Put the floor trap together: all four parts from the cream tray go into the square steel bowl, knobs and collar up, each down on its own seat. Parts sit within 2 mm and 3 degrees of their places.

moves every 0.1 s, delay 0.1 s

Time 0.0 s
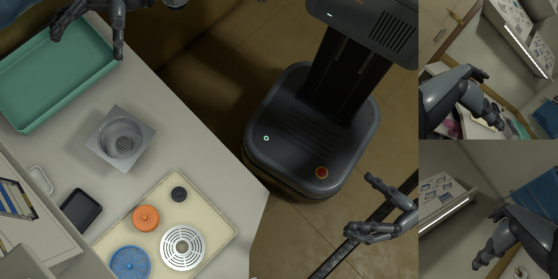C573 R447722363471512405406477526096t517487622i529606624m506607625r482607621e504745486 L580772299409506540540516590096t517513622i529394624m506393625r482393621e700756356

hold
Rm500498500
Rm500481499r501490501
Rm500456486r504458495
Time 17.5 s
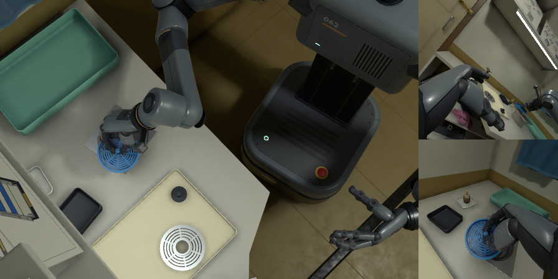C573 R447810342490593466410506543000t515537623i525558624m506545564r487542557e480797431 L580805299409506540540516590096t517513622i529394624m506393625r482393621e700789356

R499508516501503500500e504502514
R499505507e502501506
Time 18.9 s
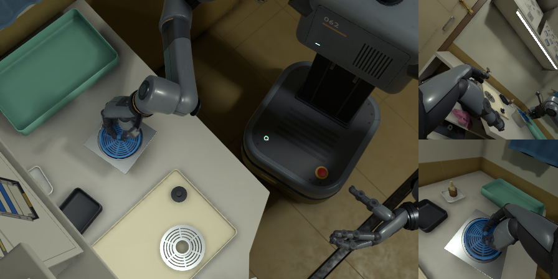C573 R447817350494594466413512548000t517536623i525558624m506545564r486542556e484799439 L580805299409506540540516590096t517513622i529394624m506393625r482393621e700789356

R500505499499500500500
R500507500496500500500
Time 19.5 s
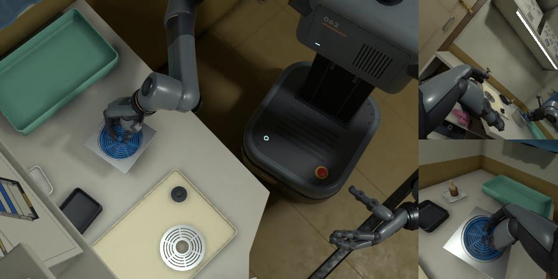C573 R447821350493590457413515547000t517536623i525558624m506545564r486542556e487802444 L580805299409506540540516590096t517513622i529394624m506393625r482393621e700789356

R500501501499500500500t500500499i500501500
Rt500499500i500502500
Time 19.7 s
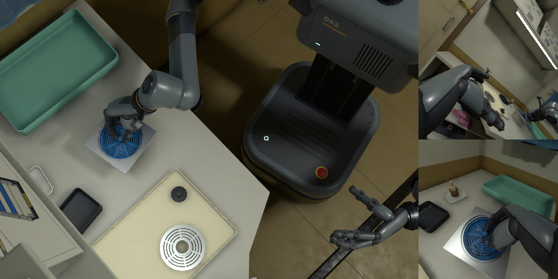C573 R447821351492589455413516547000t517535624i525559624m506545564r486542556e488802445 L580805299409506540540516590096t517513622i529394624m506393625r482393621e700789356

Rt500498500i500502500
Rt500498500i500502500
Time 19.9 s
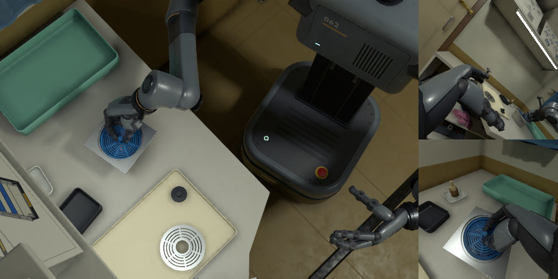C573 R447821351492589455413516547002t517534623i525560624m506545564r486542556e488802445 L580805299408506540540516590096t517513622i529394624m506393625r482393621e700789356

Rt500493500i500506500m500500502r500499502
Rt500491500i501508500m500499506r500499505
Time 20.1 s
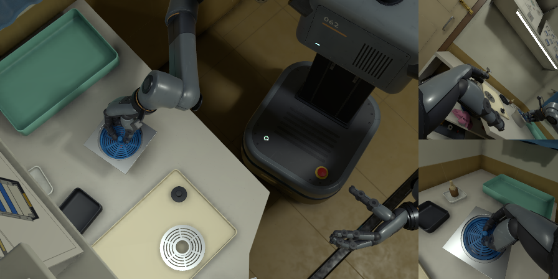C573 R447821351493589455413516547004t517533624i525561625m506545564r486542556e488802445 L580805299408506540540516590096t517513622i529394624m506393625r482393621e700789356

Rt500493500i500506500m500500506r500499505
Rm500500506r500499506
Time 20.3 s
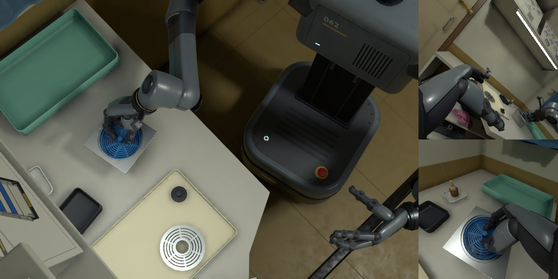C573 R447821351493589455413516547012t517527624i525567625m506544567r487541559e488802445 L580805299408506540540516590096t517513622i529394624m506393625r482393621e700789356

R500498500m500500506r500499505
R500492500r500499505
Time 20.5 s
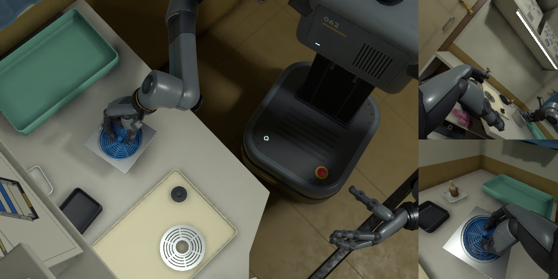C573 R447821351493589455413516547015t517525623i525568625m506544570r487541563e488802445 L580805299408506540540516590096t517513622i529394624m506393625r482393621e700789356

R501485499t500497500i500503500e495494498
R502482498t501491500i501508500
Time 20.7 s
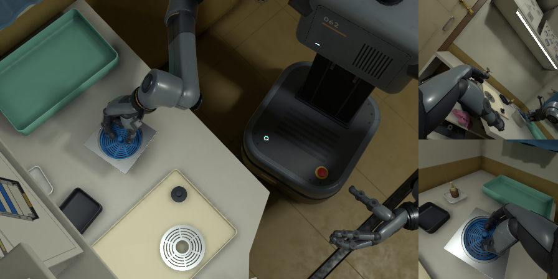C573 R447819351493589455413516547015t516525623i525568625m506544574r487540566e488802445 L580805299409506540540516590096t517513622i529394624m506393625r482393621e700789356

R503482495500499500500t500487500i501512500m500500501
R509487485499498501500
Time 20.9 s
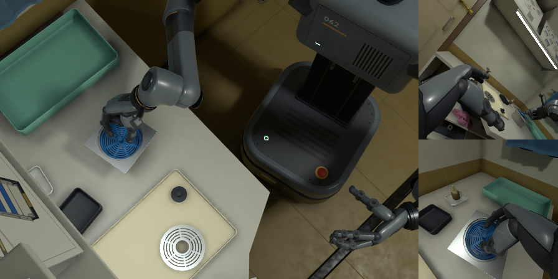C573 R447815350493589455413516546021t517520624i526573625m506544574r487540567e486800444 L580805299409506540540516590096t517513622i529394624m506393625r482393621e700789356

R516492473499497501500
R522497463498495501500
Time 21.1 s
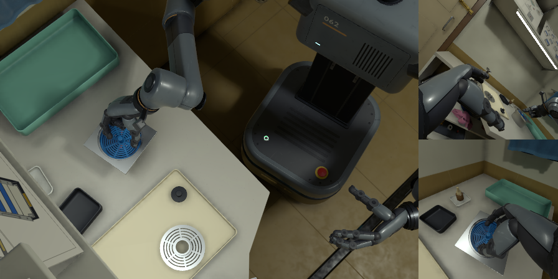C573 R450813346493589454412516545032t517513624i527579625m506544575r487540567e485800441 L580805299409506540540516590096t517513622i529394624m506393625r482393621e700789356

R525501457497494502500e496502468
R526503455497493503500e498502468
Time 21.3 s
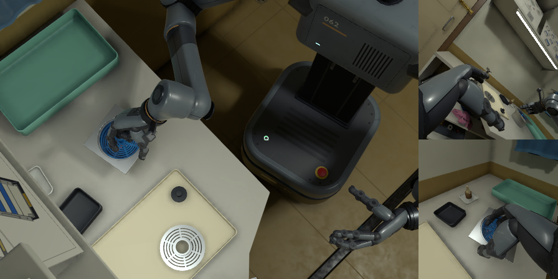C573 R455812337494588453410516541034t516512623i527580625m506544575r487540567e484801434 L580805299408506540540516590096t517513622i529394624m506393625r482393621e700789356

R527505455497492503500e501503467
R527507455497492502500e504503469
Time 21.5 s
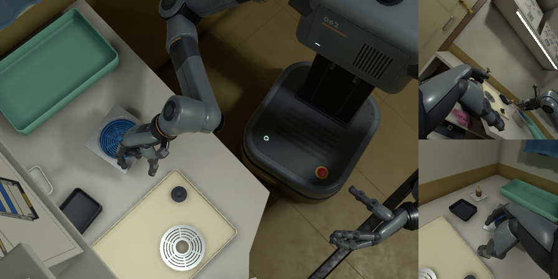C573 R461813327494587451408514536034t516512623i527580625m506544575r487540567e484802427 L580805299408506540540516590096t517513622i529394624m506393625r482393621e700789356

R527508456496492503500e506503470
R527510456496492503500e507503471
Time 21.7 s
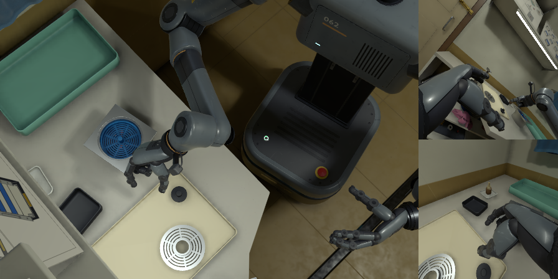C573 R467815316496586448405513530034t516512623i527580625m506544575r487540567e484802420 L580805299408506540540516590096t517513622i529394624m506393625r482393621e700789356

R526512456496492502500e508503471
R526515457496492502500e510502472
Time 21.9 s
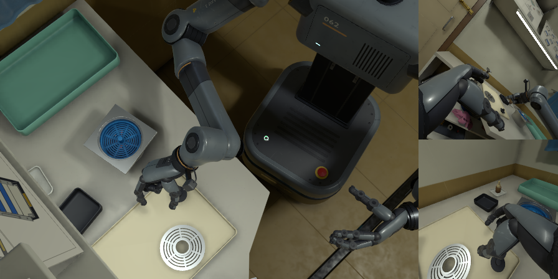C573 R473817307497584446404512524034t516512623i527580625m506544575r487540567e486803413 L580805299408506540540516590096t517513622i529394624m506393625r482393621e700789356

R525518459497493502500e512502473
R521520464497495502500e512503477
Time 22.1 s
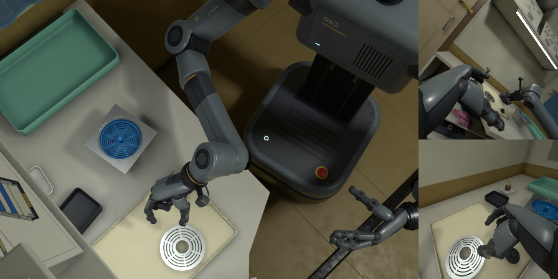C573 R478821297499583444402510518034t516512623i527580625m506544575r487540567e488803406 L580805299408506540540516590096t517513622i529394624m506393625r482393621e700789356

R517522472497496502500e511503483
R511520483498497501500
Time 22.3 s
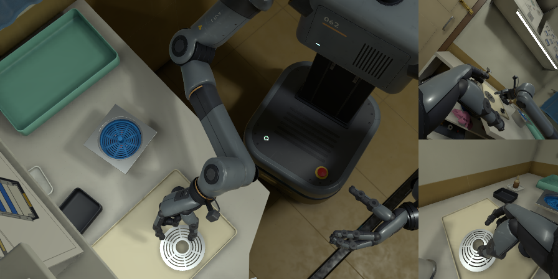C573 R483825289499582443401509514034t516512623i527580625m506544575r487540567e491804400 L580805299408506540540516590096t517513622i529394624m506393625r482393621e700789356

R504515493499498500500
R500509499
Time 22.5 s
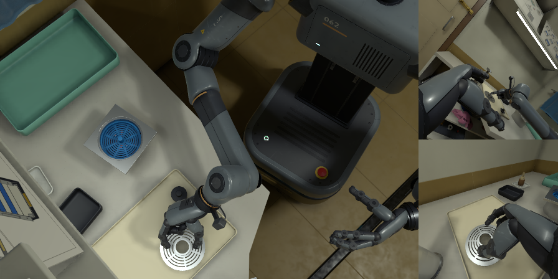C573 R485829286500581442401509512034t516512623i527580625m506544575r487540567e493804398 L580805299408506540540516590096t517513622i529394624m506393625r482393621e700789356

R500503500
hold
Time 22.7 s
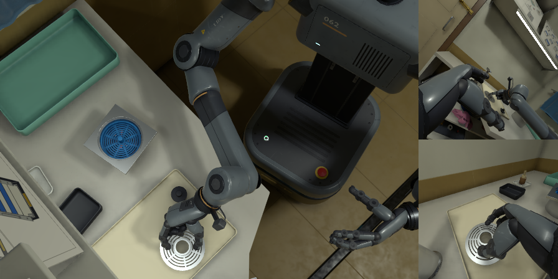C573 R485831286500581442401509512034t516512623i527580625m506544575r487540567e493805398 L580805299409506540540516590096t517513622i529394624m506393625r482393621e700789356

hold
R499506502
R499511503t501504500i500497500
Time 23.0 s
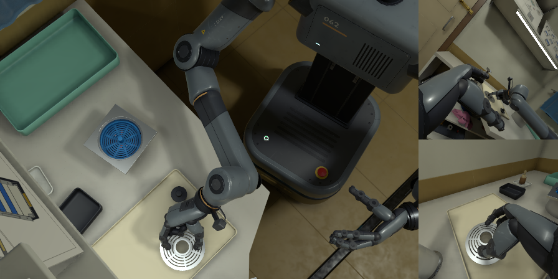C573 R485831286500581442401509512034t516512623i527580625m506544575r487540567e493805398 L580805299409506540540516590096t517513622i529394624m506393625r482393621e700789356

R500510502t500506500i499495500
R501506500
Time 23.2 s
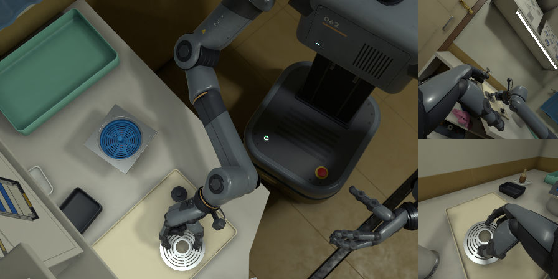C573 R485833286500581442401509512033t516512623i527580625m506544575r487540567e494806399 L580805299409506540540516590096t517513622i529394624m506393625r482393621e700789356

R500503500t500504500i500495500
R500501500t500503500i499496500
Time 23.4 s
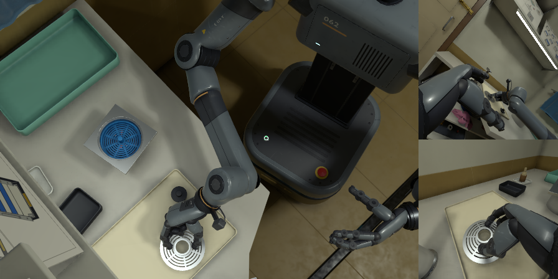C573 R485835286500581442401509512027t517516623i526576625m506544575r487540567e494806399 L580805299409506540540516590096t517513622i529394624m506393625r482393621e700789356

Rt500503500i499496500
Rt500504500i500496500
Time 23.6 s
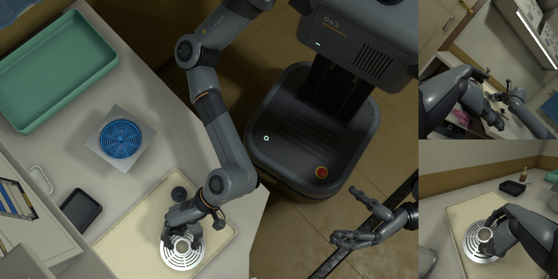C573 R485835286500581441401509512024t517518624i526573625m506544575r487540567e494806399 L580805299409506540540516590096t517513622i529394624m506393625r482393621e700789356

Rt500504500i500496500
Rt500504500i500501500
Ri500496499
Rt501511498i499489498m500500497r500500498
Rt501519496i498481495r500500497
Rt501520495i498480494m500500497
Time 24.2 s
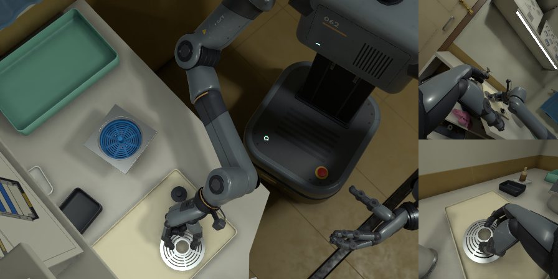C573 R485835286501581441401509512021t517520624i526572625m506544575r487540567e494806399 L580805299409506540540516590096t517513622i529394624m506393625r482393621e700789356

R500499500t501521495i498479494m500500497r500500497
R500498500m500500497r500500497
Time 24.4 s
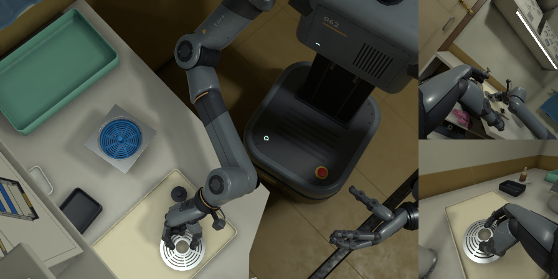C573 R485835286501581441401509512020t517521624i526570625m506544572r487540564e494806399 L580805299409506540540516590096t517513622i529394624m506393625r482393621e700789356

R500498500t502521495m500500497
R500498500m500500497r500500497
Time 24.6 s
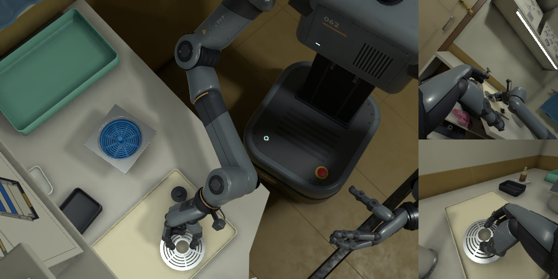C573 R485835286501581442401509512019t515522623i526570625m506544570r487540562e494806399 L580805299409506540540516590096t517513622i529394624m506393625r482393621e700789356

hold
Rt505518496i499483495m500500497r500500497
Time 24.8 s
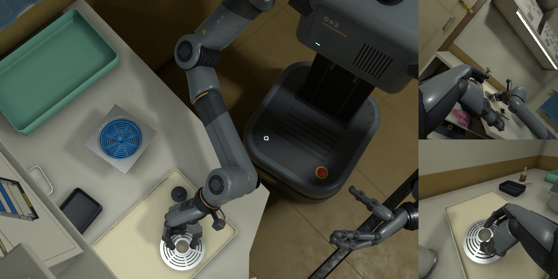C573 R485834286501581442401509512019t514522623i526570625m506544569r487540561e494806399 L580805299409506540540516590096t517513622i529394624m506393625r482393621e700789356

R500498501t505511498i499489497m500500497r500501497
R499493502t505509499i499491498m500500497
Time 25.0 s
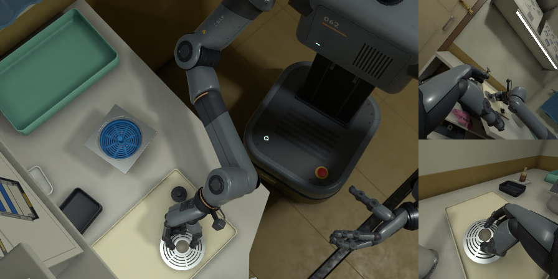C573 R485834286501581442401509512019t514522623i526570625m506544567r487540559e494806399 L580805299409506540540516590096t517513622i529394624m506393625r482393621e700789356

R497487505500501500500
R492478514500502500500m500501498r500501499e491495508
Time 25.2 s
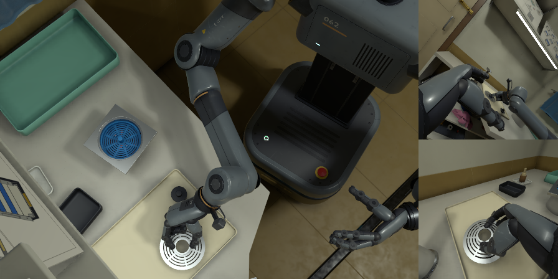C573 R485833287500581442401509512020t516521624i526570625m506544565r487541557e494806399 L580805299409506540540516590096t517513622i529394624m506393625r482393621e700789356

R485472525501504500500r500502499e486494516
R480472534501505500500t502512497i499488497e486496522
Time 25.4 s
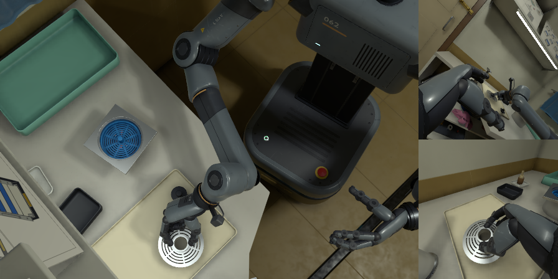C573 R483829289500581442401509513020t517521624i526570625m506544564r487541557e492805401 L580805299409506540540516590096t517513622i529394624m506393625r482393621e700789356

R477475539501506500500t502515497i499486497e487497527
R475478542501507500500t503517497i499484496e488496530
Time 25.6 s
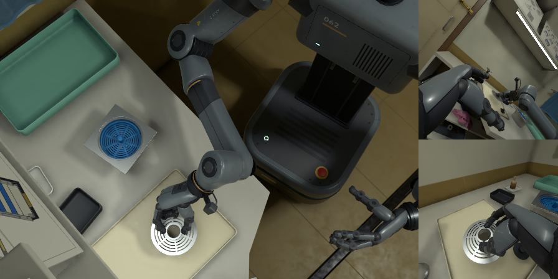C573 R479823297497582442402509517021t517521624i526570625m506545563r486543556e489804406 L580805299409506540540516590096t517513622i529394624m506393625r482393621e700789356

R474480543502507500500t503518496i498482495
R474483544502507500500t503520495i498480494
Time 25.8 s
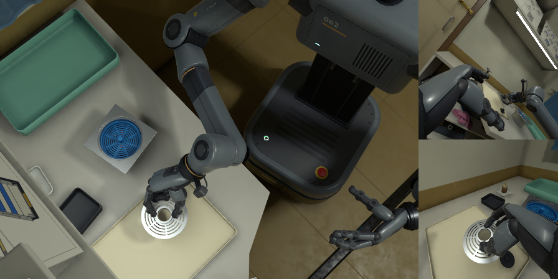C573 R475819303495582443403509520020t516521623i526570625m506545563r486543556e486803412 L580805299409506540540516590096t517513622i529394624m506393625r482393621e700789356

R474485544502507500500t504521495i498479494
R473487545502508500500i498479493e494493535
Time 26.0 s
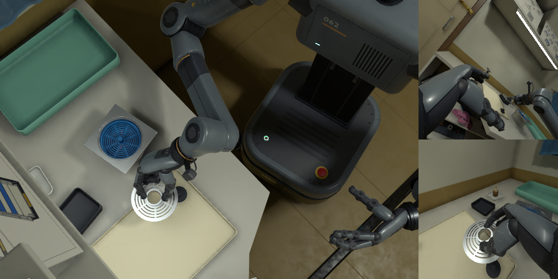C573 R468814315492583444404509527020t516522623i526570625m506545563r486543556e485803420 L580805299409506540540516590096t517513622i529394624m506393625r482393621e700789356

R473490546502508500500e495491536
R472493546502507500500e498492538
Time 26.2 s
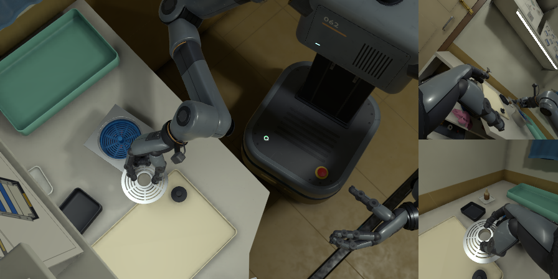C573 R462811325489583446406508532019t515522623i526570625m506545563r486543556e483801427 L580805299409506540540516590096t517513622i529394624m506393625r482393621e700789356

R473496545501506500500e502494539
R476501541501505500500e506495536
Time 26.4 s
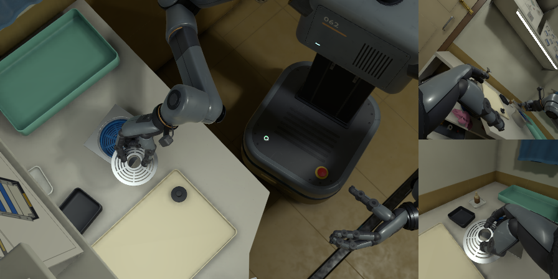C573 R456809336486584448408508537019t515522623i526570625m506545563r486543556e483799436 L580805299409506540540516590096t517513622i529394624m506393625r482393621e700789356

R480507535501505500500e507495531
R487511522
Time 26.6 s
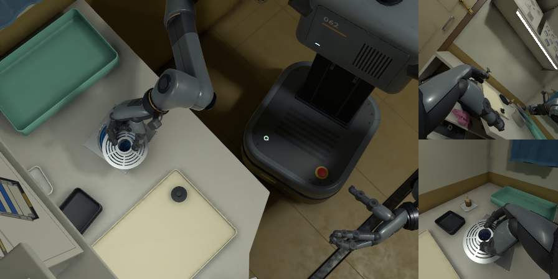C573 R450809345484584449409508541019t515522623i526570625m506545563r486543556e484798444 L580805299409506540540516590096t517513622i529394624m506393625r482393621e700789356

R494513510501502500500
R498508503
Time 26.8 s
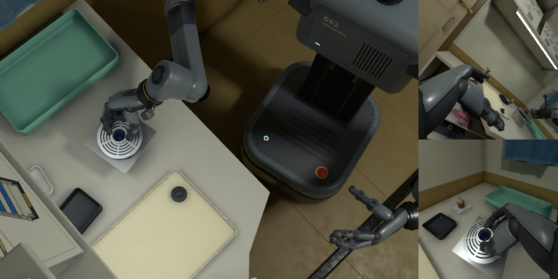C573 R447812351483584449410508543019t515522623i526570625m506545563r486543556e486798450 L580805299409506540540516590096t517513622i529394624m506393625r482393621e700789356

hold
hold
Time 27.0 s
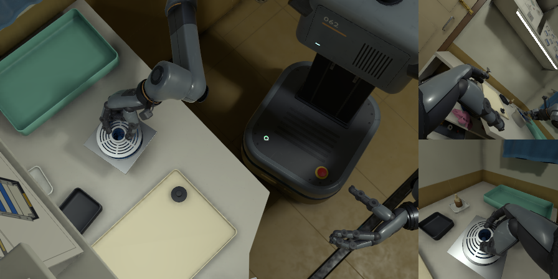C573 R447814351483585450410508544019t515522623i526570625m506545563r486543556e486798450 L579805299409506540540516590096t517513622i529394624m506393625r482393621e700789356

hold
R500502501498500499500t506521495
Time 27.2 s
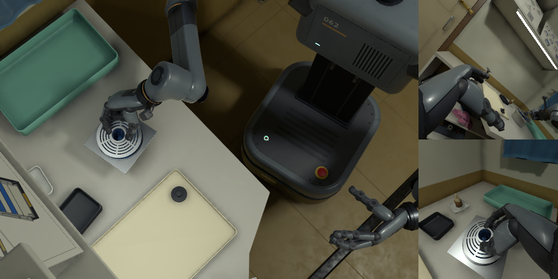C573 R447814351483585450410508544019t515522623i526570625m506545563r486543556e486798450 L580805299409506540540516590096t517513622i529394624m506393625r482393621e700789356

R500505501497500498500
R500505500
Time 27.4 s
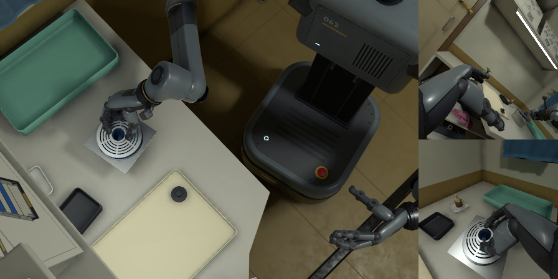C573 R447814351483584449411509544019t516522623i526570625m506545563r486543556e487798451 L580805299408506540540516590096t517513622i529394624m506393625r482393621e700789356

R500504500499500500500
R500504498
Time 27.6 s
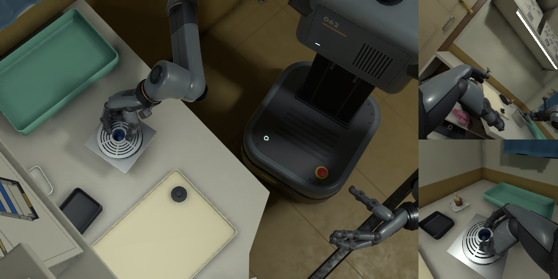C573 R447816351484584448411510544020t517522624i526570625m506545563r486543556e488799451 L580805299409506540540516590096t517513622i529394624m506393625r482393621e700789356

R500504497498500500500
R500504500495500501500
